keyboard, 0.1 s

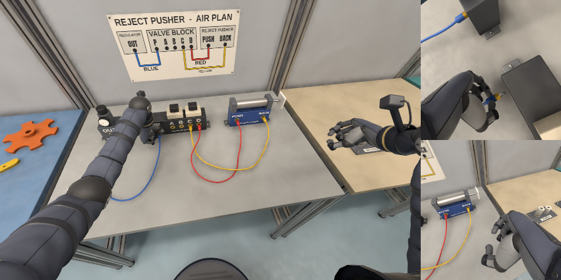R 350 393 339, -54 81 24, 51 9 86, 14, tips 17 27 106, 17 68 108, 6 43 74, -10 40 66, -21 39 60. L -229 594 528, 52 81 27, 81 -57 15, 2, tips 18 -34 106, 19 -58 108, 7 -45 62, -10 -43 55, -22 -42 51. Base. Head -5 49. Camera 630, 0 76 65, 100 0 0

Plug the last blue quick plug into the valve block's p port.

L> d1 f1 x2
